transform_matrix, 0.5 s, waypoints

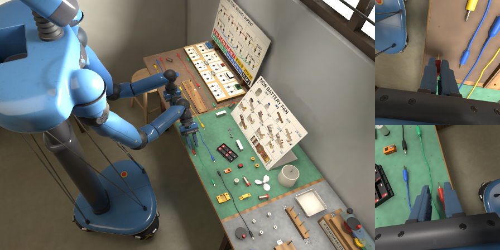R 490 -163 60, 0 -69 -73, -99 8 -8, 25. L 490 143 46, 0 -16 -99, 100 1 0, 10. Base. Camera 146 -923 1339, 23 56 -80, 93 -37 0
right matrix: -0.112 -0.994 -0.002 0.490 -0.723 0.083 -0.686 -0.163 0.682 -0.075 -0.727 0.060; gripper: 0.025
left matrix: -0.007 1.000 0.002 0.490 0.988 0.007 -0.155 0.143 -0.155 0.001 -0.988 0.046; gripper: 0.010
base: 0.000 0.000 0.000

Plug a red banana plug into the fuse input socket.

right matrix: 0.004 -1.000 0.006 0.487 -0.644 -0.007 -0.765 -0.157 0.765 -0.001 -0.644 0.051
left matrix: -0.006 1.000 0.003 0.489 0.926 0.007 -0.377 0.139 -0.377 0.001 -0.926 0.048; gripper: 0.000
